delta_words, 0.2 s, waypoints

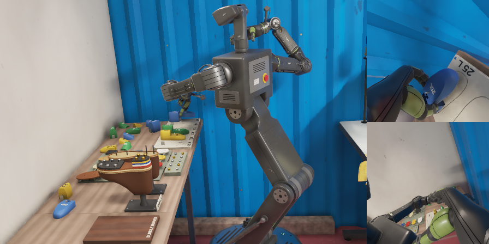R 288 209 2111, -47 40 -79, -88 -8 48, 96, tips 15 -12 123, 21 106 124, 4 106 125, -13 107 122, -28 104 102. L -68 638 2345, -46 88 10, -23 -1 -97, 45, tips 15 -16 124, 23 -78 126, 7 -75 125, -10 -43 56, -22 -42 51. Base. Camera 694, -3 29 96, 100 9 0

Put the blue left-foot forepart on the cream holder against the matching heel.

R right 0t500500500 L near 2 tipaway 0 close 15t504465489i499521496m499516495r500500500l500500500 B500500500
